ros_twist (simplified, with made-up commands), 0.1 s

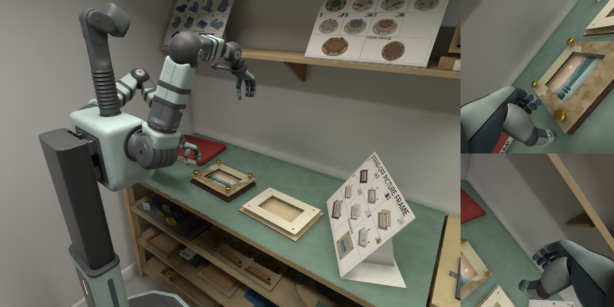R 536 -154 1325, 1 0 -100, 100 10 1, 42, tips 13 12 104, 18 66 105, 3 67 106, -10 67 102. L 444 89 977, -1 -7 -100, -100 6 0, 50, tips 12 -8 104, 17 -70 105, 4 -71 105, -11 -71 102. Base. Camera -343 -887 1617, 66 61 -43, 68 -74 -1

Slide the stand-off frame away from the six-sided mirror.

right_twist: {linear: {x: 0.002, y: -0.014, z: -0.003}, angular: {x: 0.00, y: 0.00, z: 0.00}}
right_gripper: {position: 0.042}
right_thumb: {thumb_x: 0.000, thumb_y: 0.000, thumb_z: 0.000}
right_index: {index_x: 0.000, index_y: 0.000, index_z: 0.000}
right_middle: {middle_x: 0.000, middle_y: 0.000, middle_z: 0.000}
right_ring: {ring_x: 0.000, ring_y: 0.000, ring_z: 0.000}
left_twist: {linear: {x: 0.001, y: -0.011, z: 0.000}, angular: {x: 0.00, y: 0.00, z: 0.00}}
left_gripper: {position: 0.050}
left_thumb: {thumb_x: 0.000, thumb_y: 0.000, thumb_z: 0.000}
left_index: {index_x: 0.000, index_y: 0.000, index_z: 0.000}
left_middle: {middle_x: 0.000, middle_y: 0.000, middle_z: 0.000}
left_ring: {ring_x: 0.000, ring_y: 0.000, ring_z: 0.000}
cmd_vel: {linear: {x: 0.000, y: 0.000}, angular: {z: 0.00}}
